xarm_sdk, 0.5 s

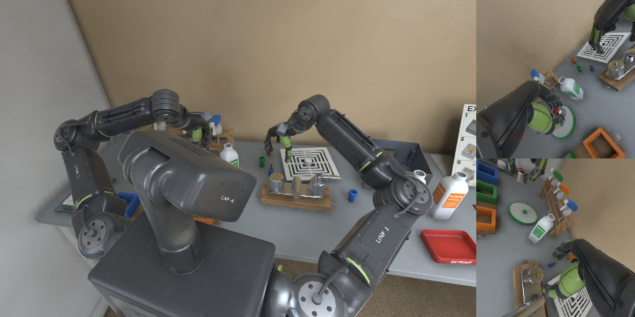R 508 -45 206, 0 -1 -100, 49 87 -1, 63, tips 15 8 124, 24 85 126, 7 86 125, -10 40 66, -22 39 60. L 407 181 253, -1 -1 -100, -100 0 1, 18, tips 16 -28 124, 24 -60 126, 6 -61 125, -10 -43 56, -22 -41 51. Base. Camera -156 -188 716, 72 32 -61, 36 -93 -5
right.set_servo_cartesian([508.2, -45.3, 205.5, -179.3, 0.2, 150.4])
right.set_gripper_position(557)
right.move_thumb(15.1, 7.8, 124.4)
right.move_index(23.6, 85.4, 125.7)
right.move_middle(6.7, 86.0, 125.3)
right.move_ring(-10.1, 40.3, 66.1)
right.move_little(-21.6, 39.3, 59.8)
left.set_servo_cartesian([406.8, 180.5, 253.0, 179.7, -0.4, -90.1])
left.set_gripper_position(155)
left.move_thumb(15.5, -27.9, 124.5)
left.move_index(24.4, -60.1, 125.6)
left.move_middle(6.0, -60.8, 124.9)
left.move_ring(-10.4, -42.9, 55.9)
left.move_little(-21.9, -41.4, 51.2)
base.move(0.0, 0.0, 0.0)

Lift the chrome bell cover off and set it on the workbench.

right.set_servo_cartesian([507.5, -45.5, 139.1, -179.7, 0.5, 150.4])
right.set_gripper_position(561)
right.move_thumb(15.3, 7.5, 124.4)
right.move_index(23.6, 86.0, 125.6)
right.move_middle(6.8, 86.1, 125.4)
right.move_ring(-10.0, 40.4, 65.5)
right.move_little(-21.1, 39.2, 59.0)
left.set_servo_cartesian([406.8, 180.4, 253.2, 179.7, -0.3, -90.1])
left.set_gripper_position(22)
left.move_thumb(17.0, -46.3, 119.3)
left.move_index(22.5, -51.1, 122.6)
left.move_middle(5.8, -53.0, 121.4)
left.move_ring(-10.6, -43.3, 55.6)
left.move_little(-21.4, -41.3, 51.2)
base.move(-0.1, -0.1, 0.0)
